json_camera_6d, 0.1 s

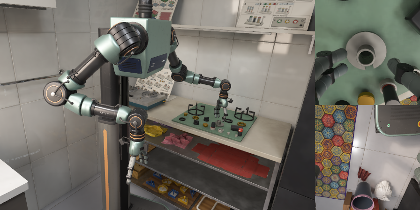R -86 272 930, -4 94 34, 35 -30 89, 126, tips 0 -75 146, 12 74 147, -12 74 147. L 441 88 1555, -4 94 35, 31 34 -89, 54, tips 0 36 146, 12 -35 147, -12 -35 147. Base. Camera 1446, 5 -94 -34
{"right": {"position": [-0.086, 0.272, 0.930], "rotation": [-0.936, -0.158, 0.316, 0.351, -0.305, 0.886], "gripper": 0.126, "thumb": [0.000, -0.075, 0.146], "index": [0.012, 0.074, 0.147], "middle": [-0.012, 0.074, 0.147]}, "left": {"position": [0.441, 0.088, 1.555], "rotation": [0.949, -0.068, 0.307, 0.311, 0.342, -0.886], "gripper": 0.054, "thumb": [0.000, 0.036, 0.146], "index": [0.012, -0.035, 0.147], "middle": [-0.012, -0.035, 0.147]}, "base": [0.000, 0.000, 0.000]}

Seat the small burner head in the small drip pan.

{"right": {"position": [-0.086, 0.272, 0.930], "rotation": [-0.936, -0.157, 0.316, 0.351, -0.304, 0.886], "gripper": 0.126, "thumb": [0.000, -0.075, 0.146], "index": [0.012, 0.074, 0.147], "middle": [-0.012, 0.074, 0.147]}, "left": {"position": [0.438, 0.110, 1.563], "rotation": [0.949, -0.060, 0.310, 0.311, 0.340, -0.888], "gripper": 0.031, "thumb": [0.000, 0.024, 0.146], "index": [0.012, -0.023, 0.147], "middle": [-0.012, -0.023, 0.147]}, "base": [0.000, 0.000, 0.000]}
